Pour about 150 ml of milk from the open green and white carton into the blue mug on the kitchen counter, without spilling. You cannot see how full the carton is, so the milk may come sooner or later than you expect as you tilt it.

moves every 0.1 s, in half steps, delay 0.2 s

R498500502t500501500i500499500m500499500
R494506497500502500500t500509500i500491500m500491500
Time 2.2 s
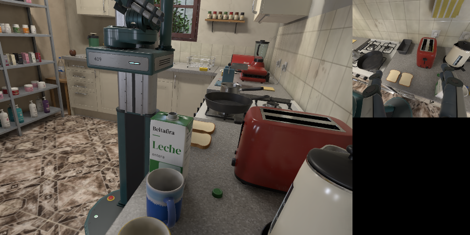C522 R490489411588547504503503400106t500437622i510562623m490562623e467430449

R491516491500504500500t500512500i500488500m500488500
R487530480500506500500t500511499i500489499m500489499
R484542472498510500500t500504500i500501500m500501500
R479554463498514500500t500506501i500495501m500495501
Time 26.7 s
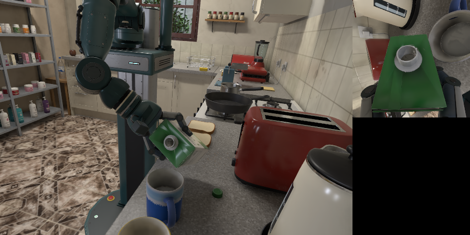C522 R507557357578562502439577483053t500466622i510533623m490534623e461473390

hold
hold
R499492504496500501500
R499486506489500505500
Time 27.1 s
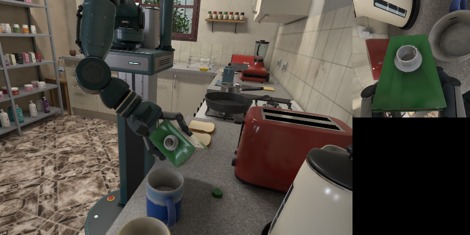C522 R507557357578562502439577483053t500466622i510533623m490534623e461473390

R501480510483500506500
R501476510479500507500
R500472512472498510500e522462533
R500470512468496510500
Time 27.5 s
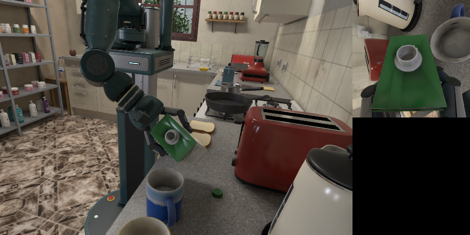C522 R507553358575566493435571474053t500466622i510533623m490534623e463467393

R500474514469492508500
R496480512471486506500
R495482509471482504500
R493484509473480502500
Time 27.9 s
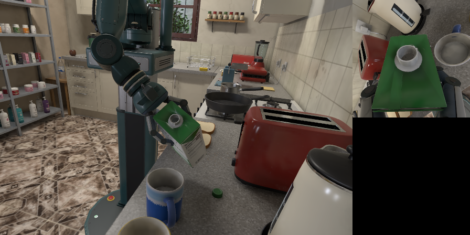C522 R507548360571568482433558454053t500466622i510533623m490534623e466460400

R495486509473478502500
R494488511471478502500
R492490513471480502500
R492494515471480502500
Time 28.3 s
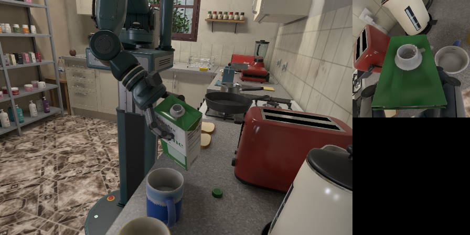C522 R506546361573565478440544433053t500466622i510533623m490534623e466459402

R492496515471478502500
R492498515471478502500
R492498515471480502500
R490500515473480502500
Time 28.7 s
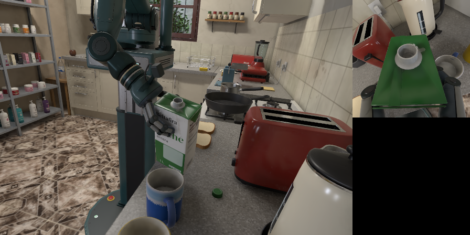C522 R505545363575562476452526416053t500466622i510533623m490534623e465459404

R492506515475482503500
R492514513479484503500
R492524511484488502500
R495530509488492500500
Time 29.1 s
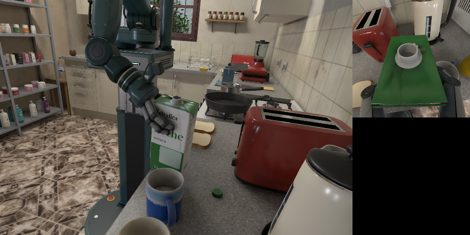C522 R503547366577559475463508407053t500466622i510533623m490534623e463461404

R495532507494496501500
R497528506498498502500
R497520504
R497512504
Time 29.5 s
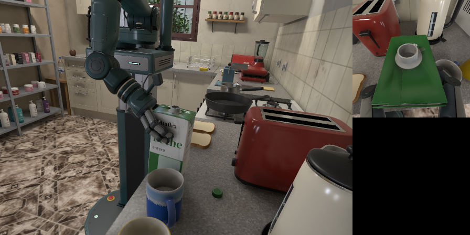C522 R503554367577558475467503406053t500466622i510533623m490534623e462468402

R497506504
R497502504498500500500
R498500502
hold
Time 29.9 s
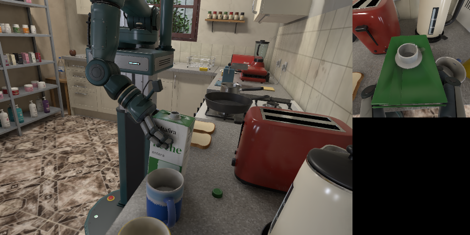C522 R503557367577558474467502406053t500466622i510533623m490534623e462470401

hold
R500500502t500523495i500480497m500481497
Rt500508499i500493499m500493499
Rt500499500i500501500m500501500
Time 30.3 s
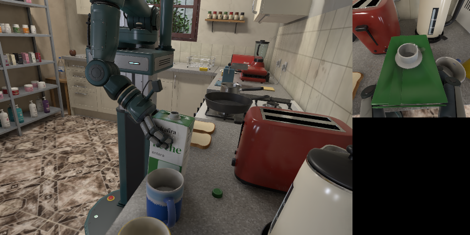C522 R503557367578558474467502406053t500466622i510533623m490533623e462470401

Rt500498500i500502500m500502500
Rt500498500i500503500m500503500
Rt500497500i500504500m500504500
Rt500492500i500509500m500508500
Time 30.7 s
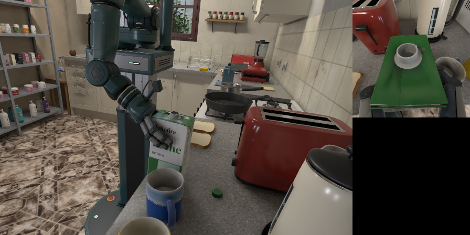C522 R503557367577558474467502406059t500462622i510536623m490536623e462470401

Rt500492500i500510500
Rt500493500
Rt500498500i500505500
R497498504t500501500i500502500
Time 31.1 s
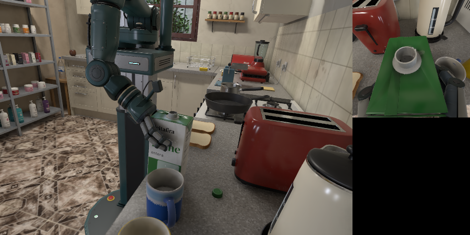C522 R503557367577558474467502406076t500454622i510545623m490543623e462470401

R491494505
R481488507i500499500
R468480514
R455472518t500495500i500503500m500505500
